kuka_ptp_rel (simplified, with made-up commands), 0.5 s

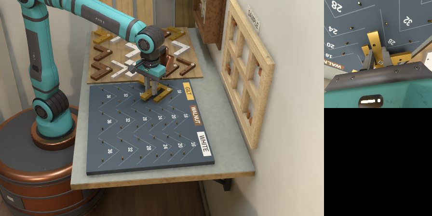R joints 42 -1 103 0 77 -81, 493 -392 53, 0 0 -100, -63 78 0, 23. Camera 254 -1600 946, 18 76 -62, 97 -23 0

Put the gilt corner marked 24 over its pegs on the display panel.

PTP_REL {A1 -0.04, A2 -0.02, A3 0.68, A4 0.00, A5 -0.65, A6 0.04}
GRIP(0.0)
